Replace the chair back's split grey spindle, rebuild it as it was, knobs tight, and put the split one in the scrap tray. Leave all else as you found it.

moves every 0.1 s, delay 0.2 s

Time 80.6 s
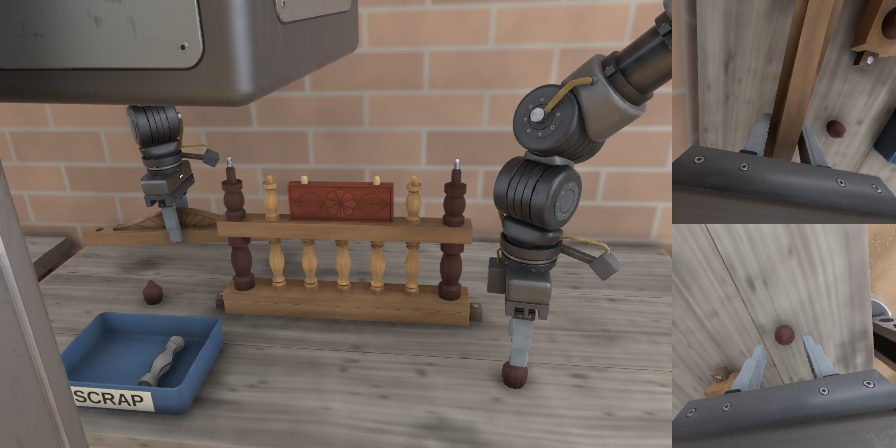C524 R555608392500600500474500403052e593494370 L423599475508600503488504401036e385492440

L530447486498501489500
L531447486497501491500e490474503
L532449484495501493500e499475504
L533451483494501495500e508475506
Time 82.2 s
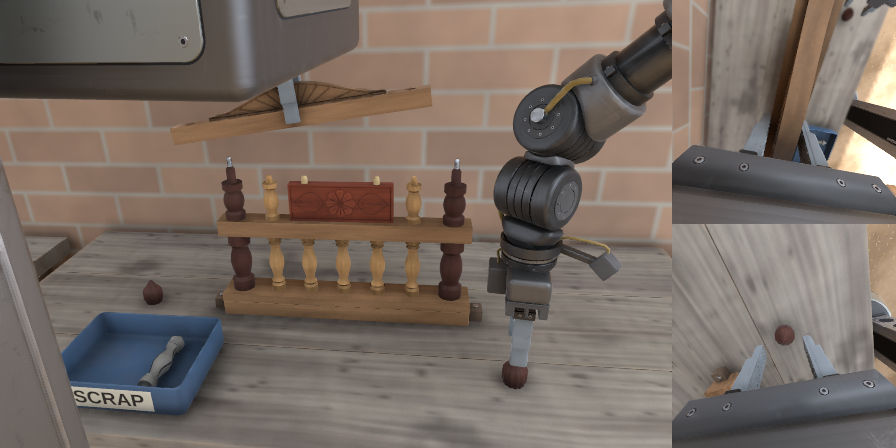C524 R555608392500600500474500403052e593494370 L485542444511599494487496401036e415457443

L520517489503500505500e538509481
L507516496
L499511500500500500500
hold
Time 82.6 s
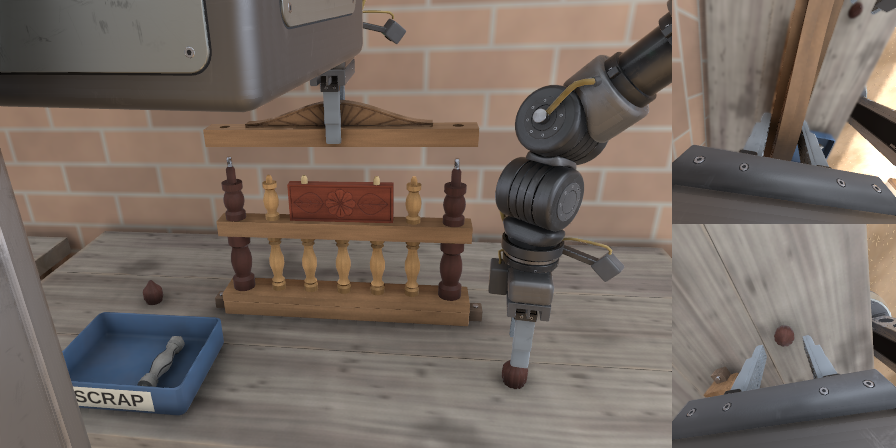C524 R556608392500600500474500403052e593494370 L498548438500600500487500401036e440456434

L500499500
hold
hold
hold
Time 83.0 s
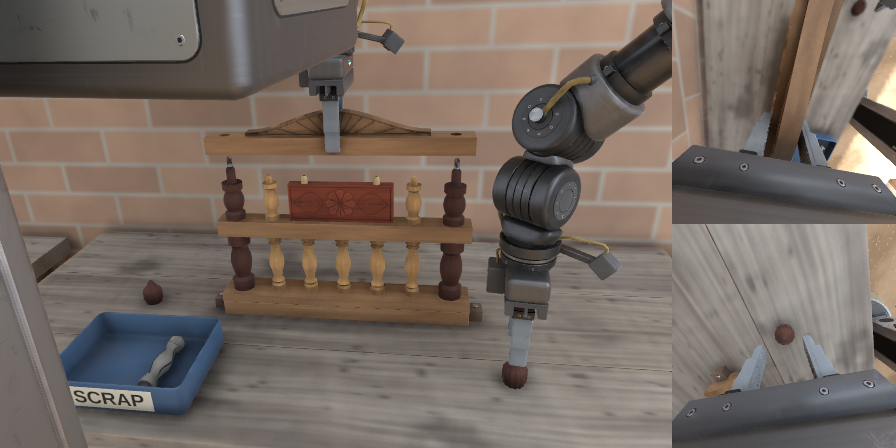C524 R555608392500600500475500403052e593494370 L497551438500600500487500401036e441458433

L499505499
L499511499
L500516498
L500517499
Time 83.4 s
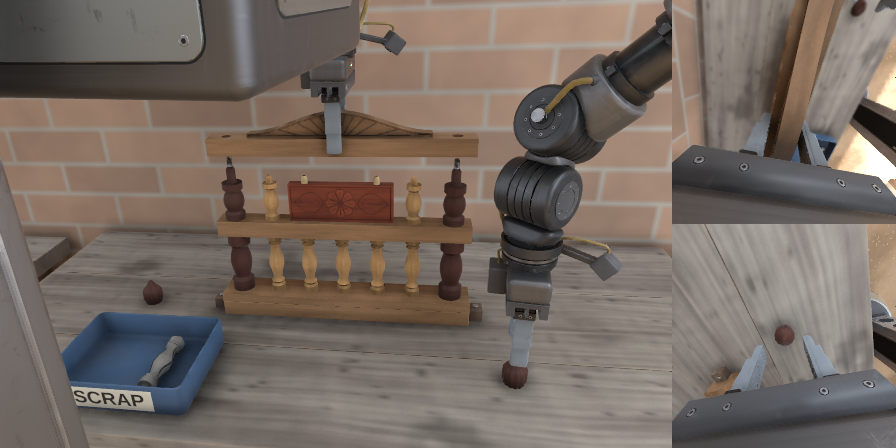C524 R555608392500600500474500403052e593494370 L497552438500600500487500401036e441459433

L500517499
L500516500
L500514500
L499511500
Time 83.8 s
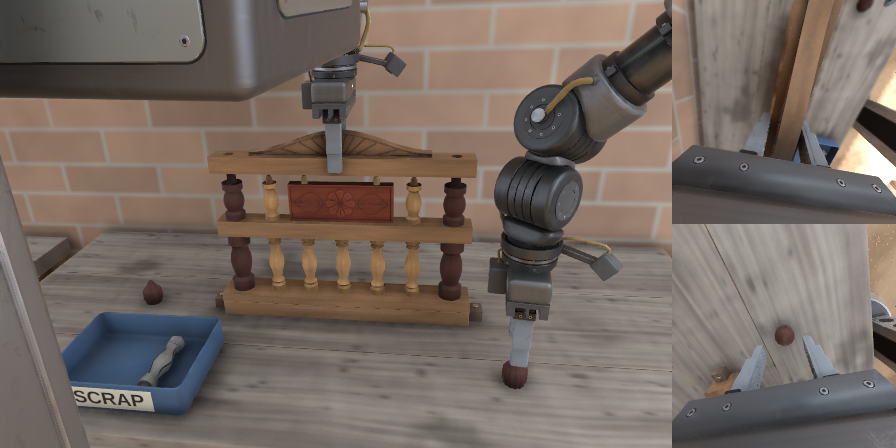C524 R555608392500600500474500403052e593494370 L498559438500600500487500401036e442464433

L499506500
hold
hold
L499502500500500501519
